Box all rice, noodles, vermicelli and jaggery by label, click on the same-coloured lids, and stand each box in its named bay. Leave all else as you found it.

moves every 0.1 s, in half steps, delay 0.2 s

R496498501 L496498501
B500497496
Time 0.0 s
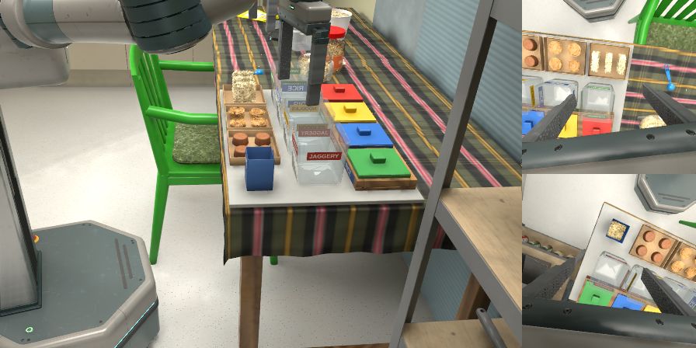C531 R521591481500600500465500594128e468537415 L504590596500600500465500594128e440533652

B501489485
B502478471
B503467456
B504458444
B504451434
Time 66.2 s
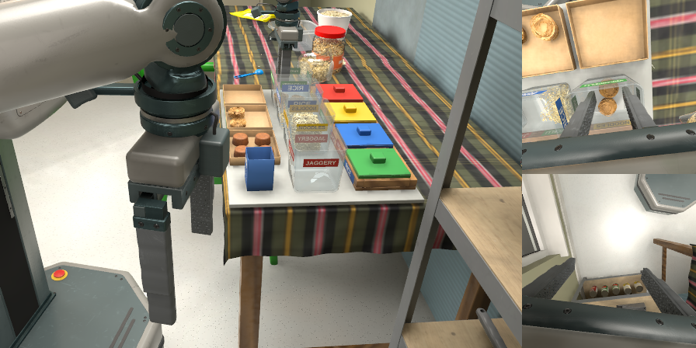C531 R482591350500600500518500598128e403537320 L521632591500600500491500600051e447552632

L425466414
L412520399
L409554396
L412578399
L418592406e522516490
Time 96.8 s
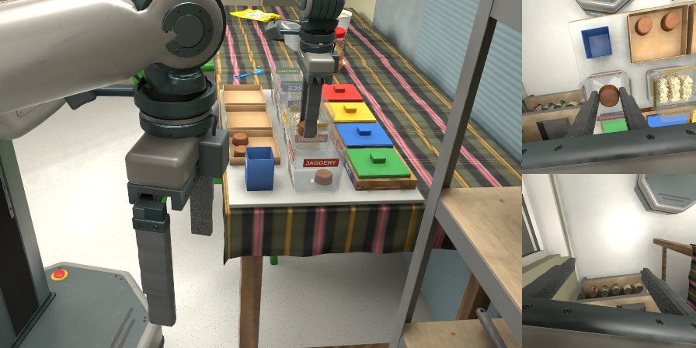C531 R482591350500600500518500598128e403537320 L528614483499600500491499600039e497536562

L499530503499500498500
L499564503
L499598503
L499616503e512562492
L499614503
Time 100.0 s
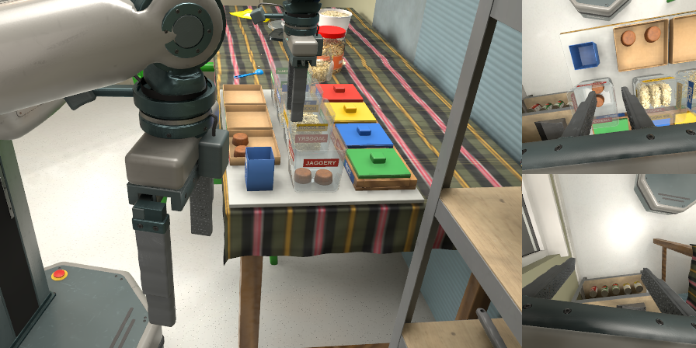C531 R482591350500600500518500598128e403537320 L520610494501600500491500600048e492533575

L424566603e453540603
L429576599e454544592
L434586589
L449588566
L466582542
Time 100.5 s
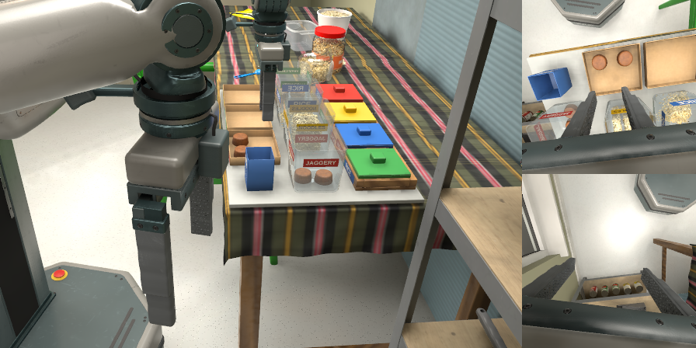C531 R482591350500600500518500598128e403537320 L506621515501600500491500600048e483539595

L482558521
L493532509500500500500
hold
hold
L498500501
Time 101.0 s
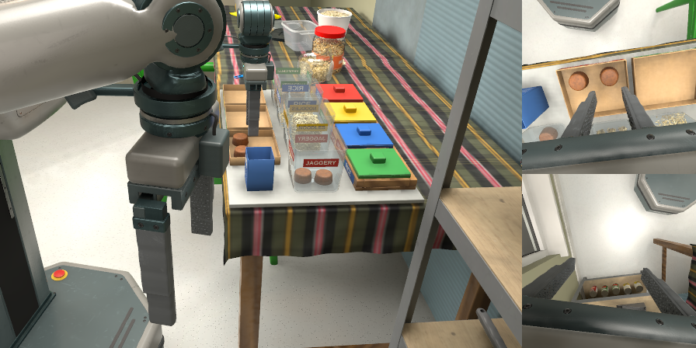C531 R482591350500600500518500598128e403537320 L500635523500600500491500600048e479547603

hold
L498502501
L498518501
L496534501
L489542500
L479540501
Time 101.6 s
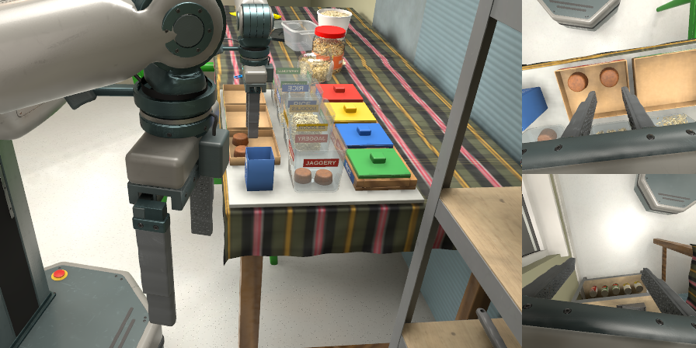C531 R482591350500600500518500598128e403537320 L500636523501600500491500600048e479547603

L464530500e503512497
L454518501
L462508501
hold
hold
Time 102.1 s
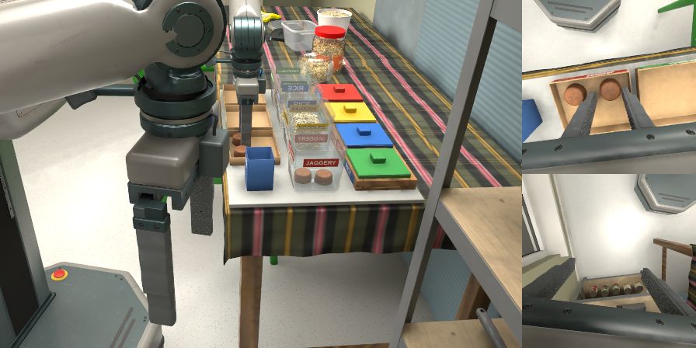C531 R482591350500600500518500598128e403537320 L494643523501600500491500600048e480551603

hold
hold
L496498501500500500497
hold
hold
L498498501500500500497
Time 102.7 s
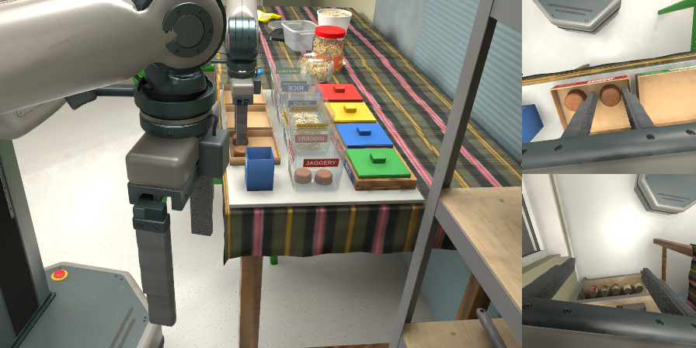C531 R482591350500600500518500598128e403537320 L493643523500600500491500600047e480551603

hold
L500500500498500501497
hold
L499500503500500500497
hold
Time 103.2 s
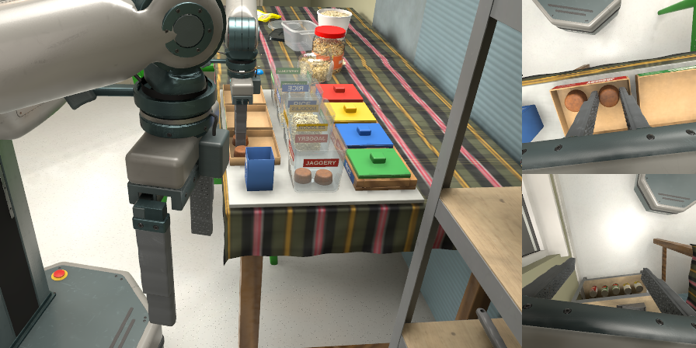C531 R482591350500600500518500598128e403537320 L492643523500600500491500600040e480551603

hold
L500492500
L503462497
L509426490
L526394478
L544380461e514436468
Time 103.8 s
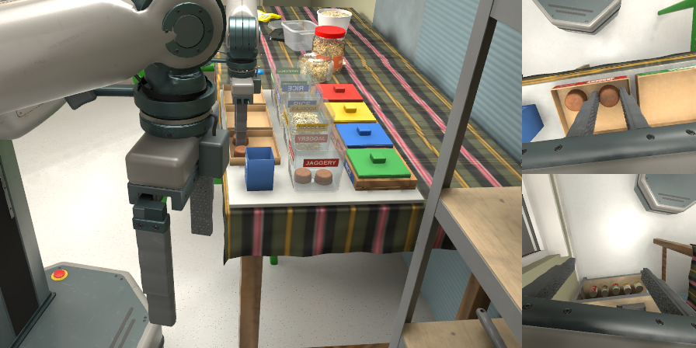C531 R482591350500600500518500598128e403537320 L493642523500600500491500600040e480550603

L565386443e528434441
L582400427e541444422
L597422413e549456404
L607442406e554470392
L612460402e553482386
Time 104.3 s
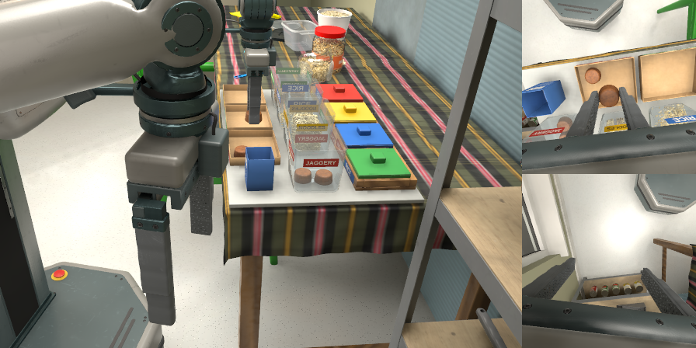C531 R482591350500600500518500598128e403537320 L502622515500600500491500600040e483539597

L616474400e551492380
L616486400
L614494401
L604500411
L588502425
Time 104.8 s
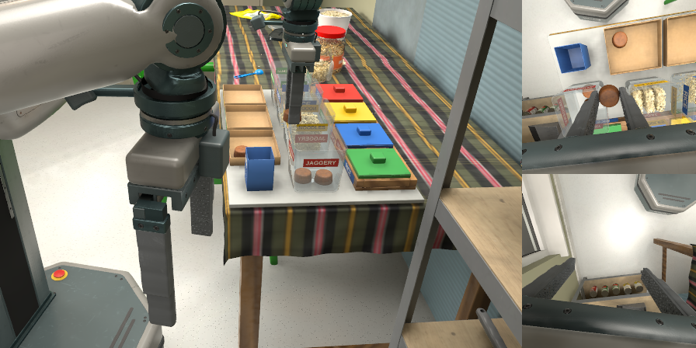C531 R482591350500600500518500598128e403537320 L521614498499600500491500600040e493535575

L559504452
hold
L512500492
hold
hold
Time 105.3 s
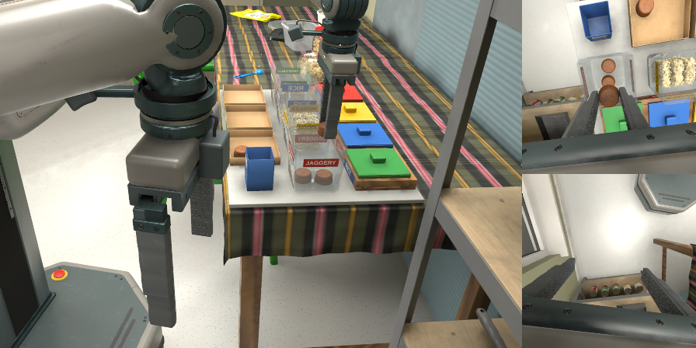C531 R482591350500600500518500598128e403537320 L539614483499600500491499600040e498538557

hold
L499538503
L497578503
L498612505
L499618504e510564492
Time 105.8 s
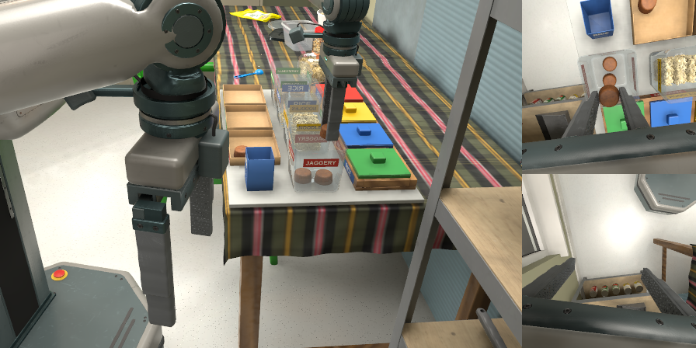C531 R482591350500600500518500598128e403537320 L540617482500600500491500600040e498538556

L499600503e507554491
L498574501e505538490
L498544501
hold
L499506503
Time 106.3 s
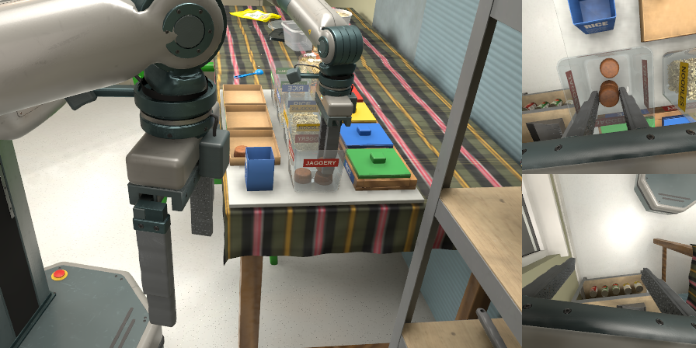C531 R482591350500600500518500598128e403537320 L540636482500600500491500600040e500549556

hold
hold
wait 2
L499498503500500500509
hold
hold
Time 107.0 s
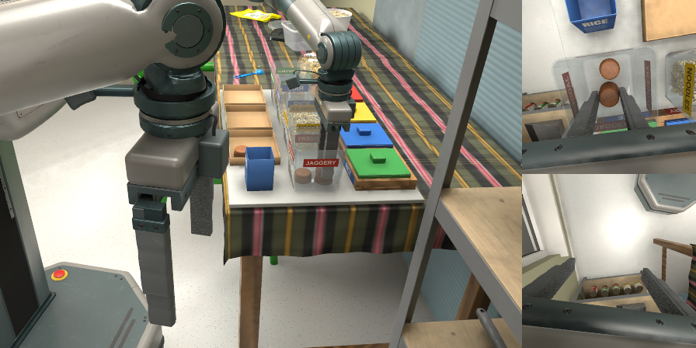C531 R482591350500600500518500598128e403537320 L540638482500600500491500600040e500550555

hold
L496480501
L495448504
L491410505
L486382509
L472372518
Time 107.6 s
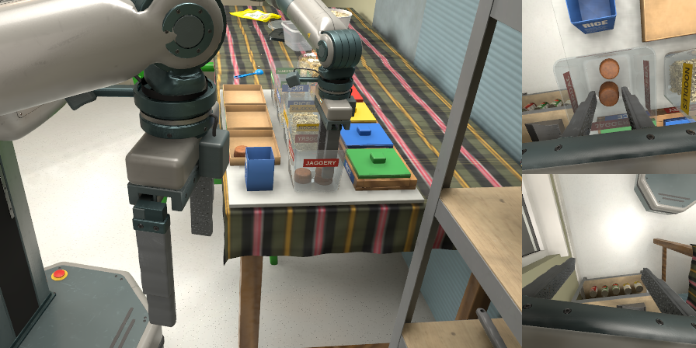C531 R482591350500600500518500598128e403537320 L540636483500600500491500600049e500549556

L456372532
L434396546
L412432563e469454581
L396476572e466472592
L388512579
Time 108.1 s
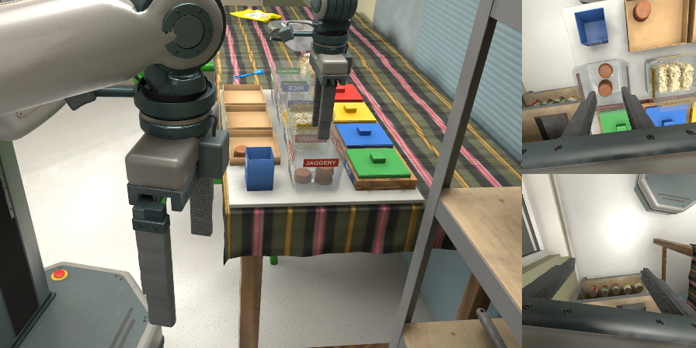C531 R482591350500600500518500598128e403537320 L535615485501600500491500600049e497537563

L387540577
L389558577
L397576570
L409592561
L430602548e489552542
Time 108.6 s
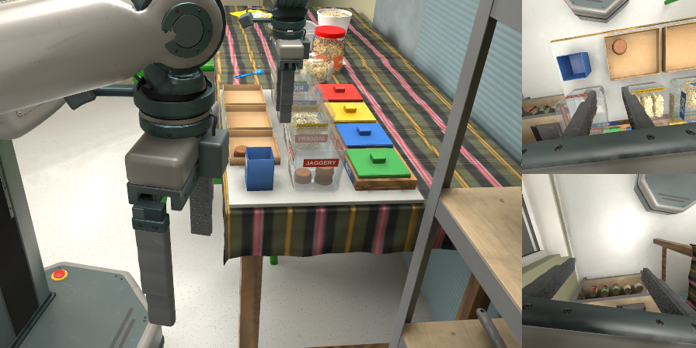C531 R482591350500600500518500598128e403537320 L514614500501600500491500600049e490535581

L454600531
L474580517
hold
L493522505
hold
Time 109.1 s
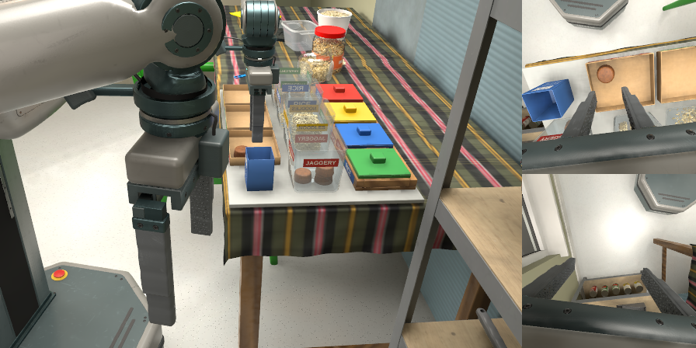C531 R482591350500600500518500598128e403537320 L502632509500600500491500600049e488544590

hold
hold
hold
L498516501498498501500
L497534499
L489544500
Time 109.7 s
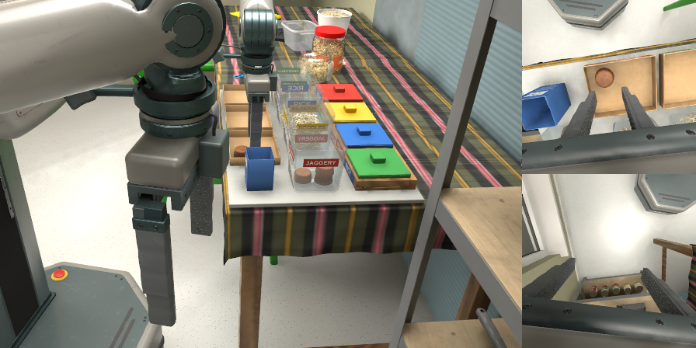C531 R482591350500600500518500598128e403537320 L501635509500600500491500600049e488545590

L480540496
L465528495
L456516494
L463508496
hold
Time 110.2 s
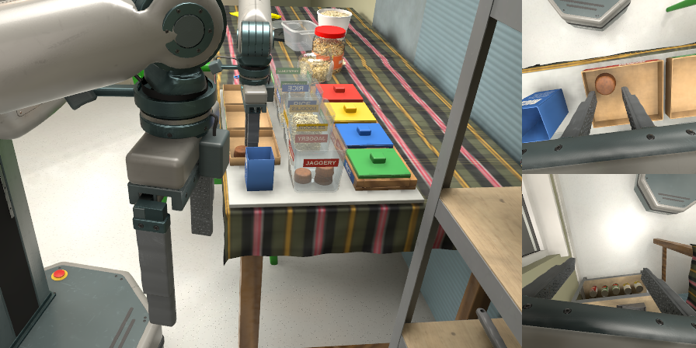C531 R482591350500600500518500598128e403537320 L499642509500600500490500599049e489550590

hold
hold
hold
L496498501500500500497
hold
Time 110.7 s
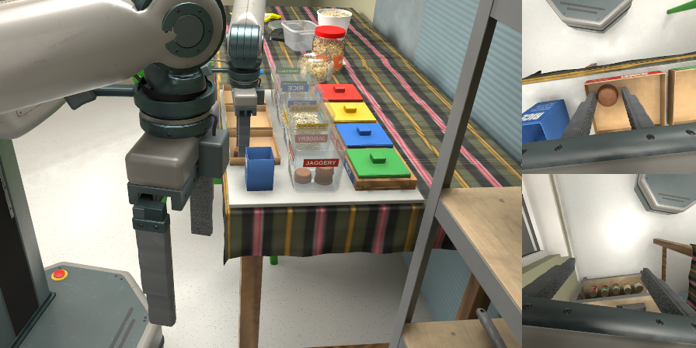C531 R482591350500600500518500598128e403537320 L494643508500600500490500599049e489551589

L498498501500500500497
hold
L498498501500500500497
hold
L499500503500500500497
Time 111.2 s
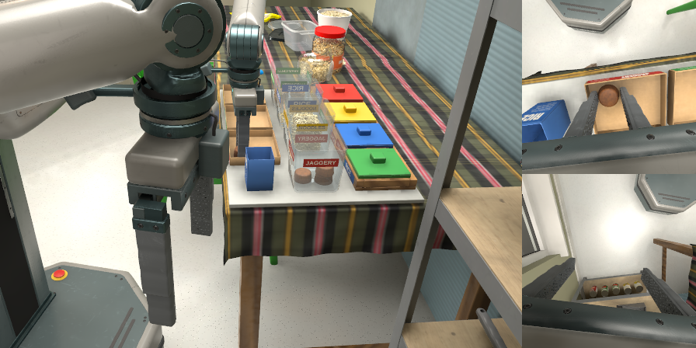C531 R482591350500600500518500598128e403537320 L494643508500600500490500599040e489551589

hold
L501494502
L502466499e498474501
L505430496e496454495
L517398488e495436493
L529380479e497432484
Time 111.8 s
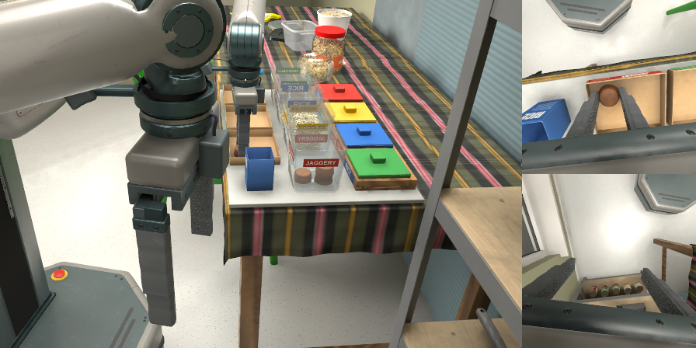C531 R482591350500600500518500598128e403537320 L494641508500600500490500599039e489550589

L549380464e504436469
L568392451e513444451
L586414436e523460433
L600436429e530474417
L608460422e535492407
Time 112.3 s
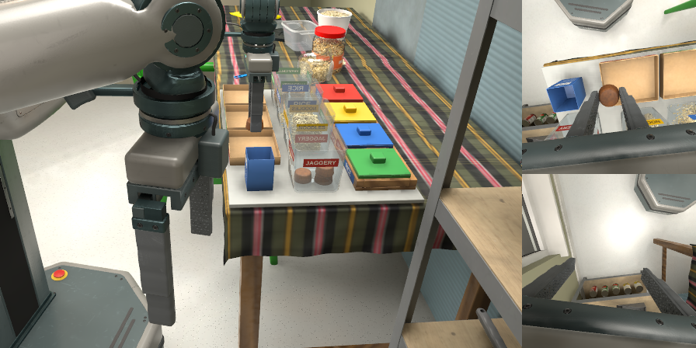C531 R482591350500600500518500598128e403537320 L501622503500600500490500599039e489538586

L610478421e535500401
L600492429499502498500
L583500441
L556502461
hold
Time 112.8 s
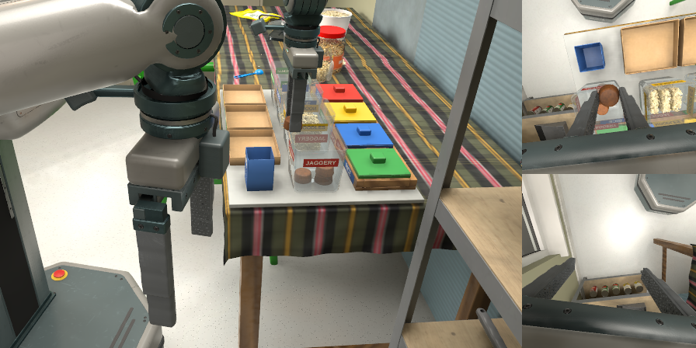C531 R482591350500600500518500598128e403537320 L523614487499600500490500600039e495535569

hold
hold
hold
hold
L499538503
L497576503
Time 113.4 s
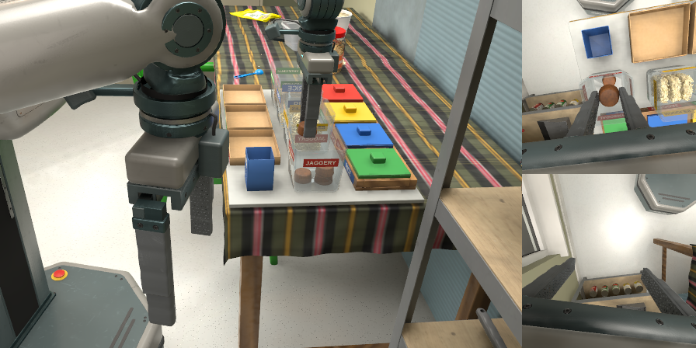C531 R482591350500600500518500598128e403537320 L528614483500600500491500600039e497536562

L497610503
L497618503e513566489
L499600503e511554488
L499576503
L497544503
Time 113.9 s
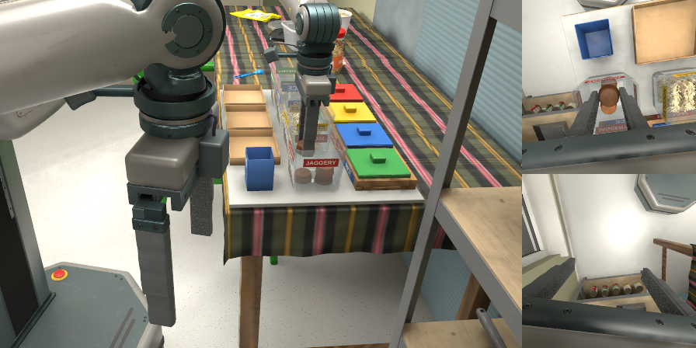C531 R482591350500600500518500598128e403537320 L528628483500600500491500600039e498544562

hold
hold
L499502503
hold
hold
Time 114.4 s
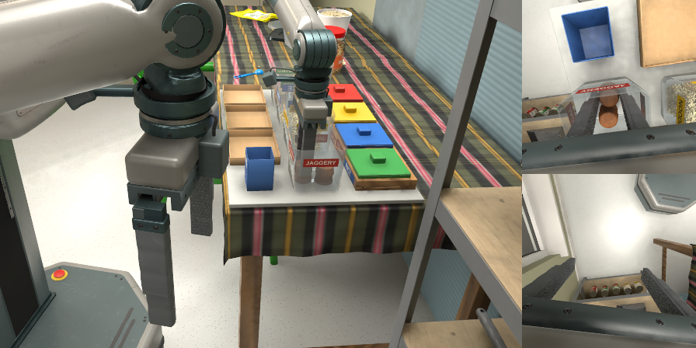C531 R482591350500600500518500598128e403537320 L528638483500600500491500600039e499549561

L498498501500500500510
hold
hold
hold
L499492503
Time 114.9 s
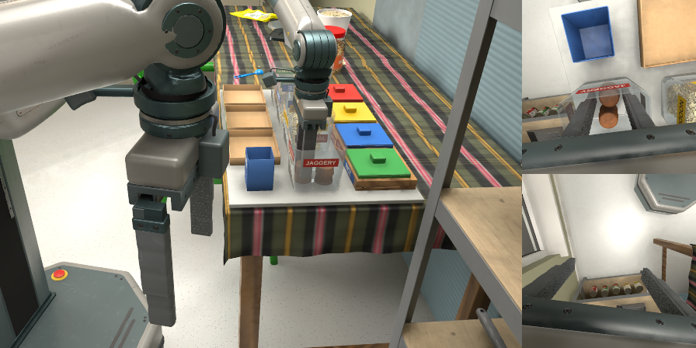C531 R482591350500600500518500598128e403537320 L528638483500600500491500600049e499549561

L499464503
L501432504
L510398505
L522378507
L549382513
L576400518
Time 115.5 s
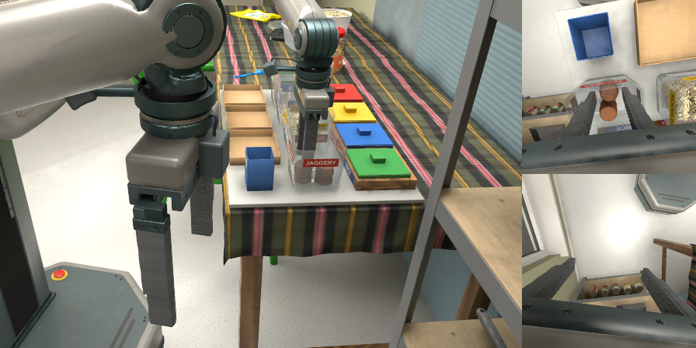C531 R482591350500600500518500598128e403537320 L529630484500600500491500600049e498545562

L602440524e503484467
L619478526
L625516531
L627540530
L626556532501498497500
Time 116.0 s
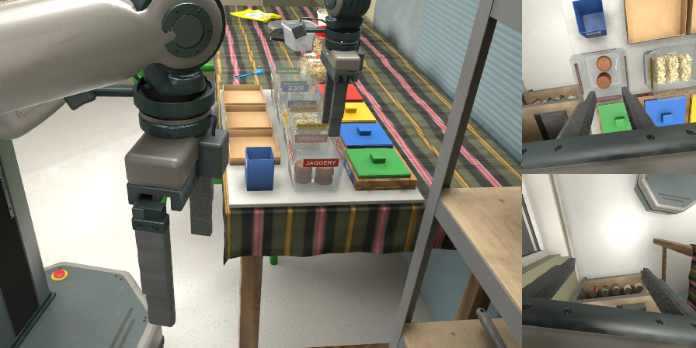C531 R482591350500600500518500598128e403537320 L543614486499600500491500600049e498538559

L621562530
L604564525
L581558520
L551542514
L527524510
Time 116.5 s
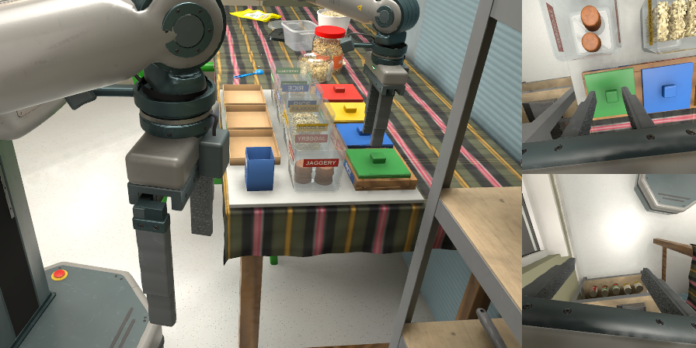C531 R482591350500600500518500598128e403537320 L567623492499600500490500600049e501548545

hold
hold
hold
hold
L485498499
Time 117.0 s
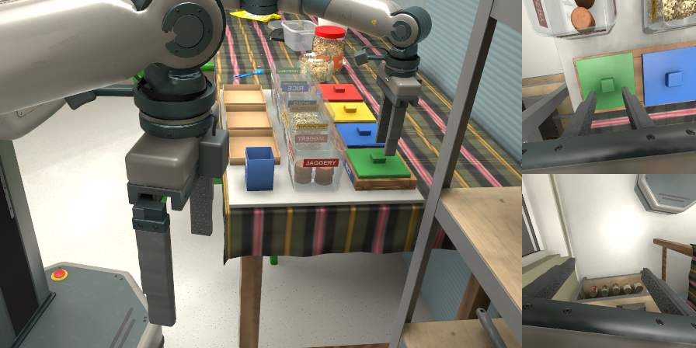C531 R482591350500600500518500598128e403537320 L574629493500600500490500599049e502553539

L474500498
L474510498499502498500
L483524500
L492538501
L496544501
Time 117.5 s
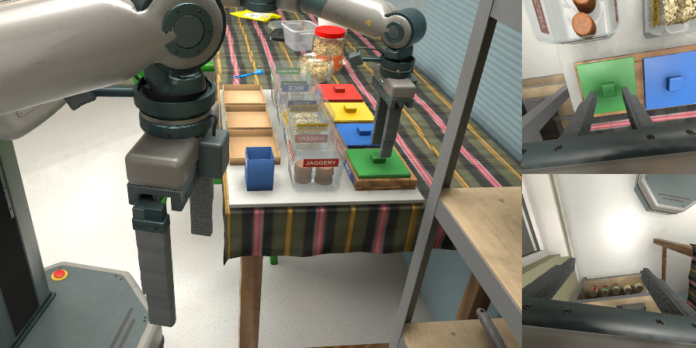C531 R482591350500600500518500598128e403537320 L571629493501600500490500600049e502553542

L496534501
hold
L497506503500500500500
hold
hold
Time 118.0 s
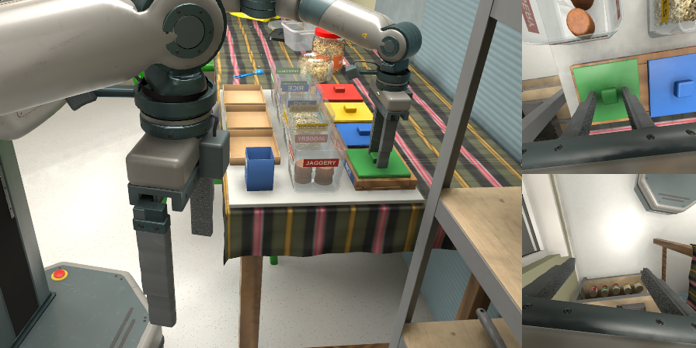C531 R482591350500600500518500598128e403537320 L571636492501600500491500600049e502556542

hold
L498498501500500500495
hold
L496498501500500500495
hold
